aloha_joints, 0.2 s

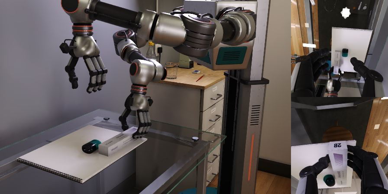R joints 75 -11 -106 91 61 -72 -25, 459 221 35, 19 17 -97, -70 72 -1, 35, tips 0 -29 145, 23 24 147, 0 24 146, -23 24 146. L joints 87 47 -71 69 -101 105 -24, 637 374 265, 1 5 -100, 71 -70 -3, 58, tips 0 38 145, 23 -37 147, 0 -37 147, -23 -36 147. Torso joints 665. Base. Camera 699 1393 513, -23 -93 -27, -97 24 1
[1.523, 0.813, -1.244, 1.211, -1.763, 1.839, -0.420, 0.46, 0.000, 0.038, 0.145, 0.023, -0.037, 0.147, 0.000, -0.037, 0.147, -0.023, -0.036, 0.147, 1.307, -0.199, -1.842, 1.584, 1.061, -1.254, -0.431, 0.28, 0.000, -0.029, 0.145, 0.023, 0.024, 0.147, 0.000, 0.024, 0.146, -0.023, 0.024, 0.146, 0.665, 0.000, 0.000, 0.000]

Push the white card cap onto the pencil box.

[1.523, 0.813, -1.244, 1.210, -1.763, 1.838, -0.421, 0.47, 0.000, 0.039, 0.145, 0.023, -0.037, 0.147, 0.000, -0.037, 0.147, -0.023, -0.037, 0.147, 1.305, -0.201, -1.843, 1.581, 1.063, -1.253, -0.434, 0.29, 0.000, -0.029, 0.145, 0.023, 0.025, 0.147, 0.000, 0.025, 0.146, -0.023, 0.026, 0.146, 0.665, 0.000, 0.000, 0.000]
